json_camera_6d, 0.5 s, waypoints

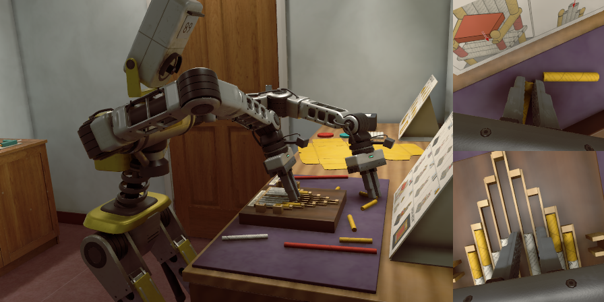R 183 118 1167, 37 92 8, -38 23 -90, 21. L 424 123 1235, 24 97 -7, -85 17 -50, 11. Base. Camera 457, -6 -97 -23
{"right": {"position": [0.183, 0.118, 1.167], "rotation": [0.847, -0.305, -0.435, -0.377, 0.232, -0.897], "gripper": 0.021}, "left": {"position": [0.424, 0.123, 1.235], "rotation": [0.468, -0.178, -0.865, -0.851, 0.172, -0.496], "gripper": 0.011}, "base": [0.000, 0.000, 0.000]}

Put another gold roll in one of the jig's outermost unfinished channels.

{"right": {"position": [0.143, 0.108, 1.114], "rotation": [0.877, -0.327, -0.352, -0.285, 0.234, -0.929], "gripper": 0.021}, "left": {"position": [0.381, 0.079, 1.217], "rotation": [0.598, -0.211, -0.773, -0.749, 0.197, -0.633], "gripper": 0.009}, "base": [0.000, 0.000, 0.000]}
